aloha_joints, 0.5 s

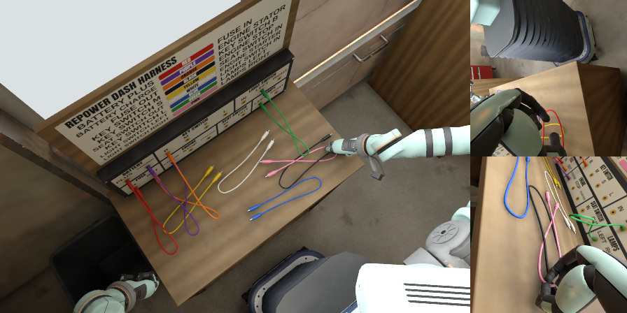R joints 28 91 -46 129 56 -40 35, 411 -305 -1, 11 -14 -98, 77 63 0, 0, tips 14 33 91, 15 46 92, 5 37 62. L joints 58 103 -51 117 138 -70 -96, 444 344 144, 60 3 -80, 52 74 42, 10, tips 14 -23 90, 14 -56 91, 5 -36 63. Torso joints 208. Base. Camera 302 155 1075, 25 -18 -95, -59 -81 0
[1.011, 1.791, -0.889, 2.035, 2.415, -1.219, -1.670, 0.13, 0.014, -0.023, 0.090, 0.014, -0.056, 0.091, 0.005, -0.036, 0.063, 0.487, 1.592, -0.795, 2.255, 0.983, -0.694, 0.614, 0.00, 0.014, 0.033, 0.091, 0.015, 0.046, 0.092, 0.005, 0.037, 0.062, 0.208, 0.000, 0.000, 0.000]

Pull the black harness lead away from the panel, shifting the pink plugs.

[1.012, 1.792, -0.889, 2.036, 2.416, -1.220, -1.670, 0.13, 0.014, -0.023, 0.090, 0.014, -0.056, 0.091, 0.005, -0.037, 0.063, 0.485, 1.588, -0.797, 2.251, 0.978, -0.695, 0.613, 0.01, 0.015, 0.040, 0.086, 0.017, 0.038, 0.087, 0.005, 0.037, 0.058, 0.208, 0.000, 0.000, 0.000]
